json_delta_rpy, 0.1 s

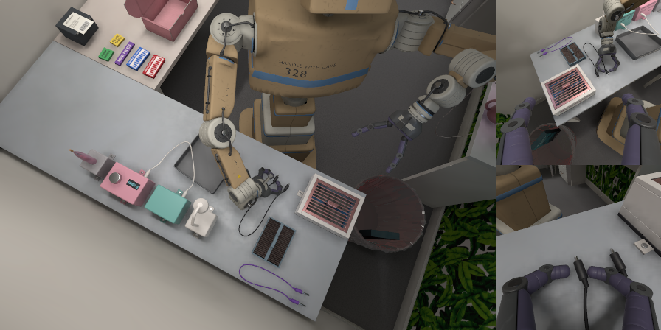R 383 -108 2, -41 62 -67, 83 55 0, 22, tips 0 -19 129, 0 20 130. L 372 156 309, 43 -53 -73, -83 -55 -9, 126, tips 0 75 146, 0 -74 147. Base. Camera 608 -254 1087, -25 3 -97, 4 100 2

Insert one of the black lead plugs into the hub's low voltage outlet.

{"right": {"grip": 0.10}}
